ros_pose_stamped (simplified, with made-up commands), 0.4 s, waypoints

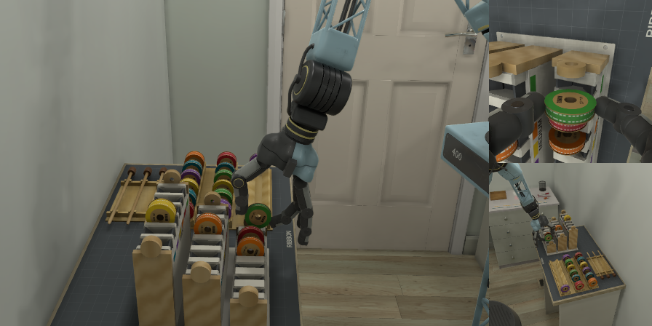R 596 -46 122, 36 -10 -93, -90 24 -38, 46, tips 0 -36 175, 30 95 176, 0 33 178, -30 94 176. Base. Camera 854 929 727, -20 -87 -44, -97 23 0
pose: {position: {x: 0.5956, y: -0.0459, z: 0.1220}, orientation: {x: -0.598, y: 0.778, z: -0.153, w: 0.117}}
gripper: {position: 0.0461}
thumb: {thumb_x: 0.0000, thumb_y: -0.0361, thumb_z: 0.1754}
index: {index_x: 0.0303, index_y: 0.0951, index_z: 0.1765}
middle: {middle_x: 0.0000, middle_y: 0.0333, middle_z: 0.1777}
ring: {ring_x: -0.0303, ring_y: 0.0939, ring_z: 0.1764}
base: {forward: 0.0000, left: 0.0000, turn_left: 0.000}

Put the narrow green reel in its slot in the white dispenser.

pose: {position: {x: 0.6025, y: -0.0481, z: 0.1050}, orientation: {x: -0.599, y: 0.778, z: -0.153, w: 0.117}}
gripper: {position: 0.0308}
thumb: {thumb_x: 0.0000, thumb_y: -0.0253, thumb_z: 0.1732}
middle: {middle_x: 0.0000, middle_y: 0.0178, middle_z: 0.1737}
ring: {ring_x: -0.0303, ring_y: 0.0940, ring_z: 0.1763}
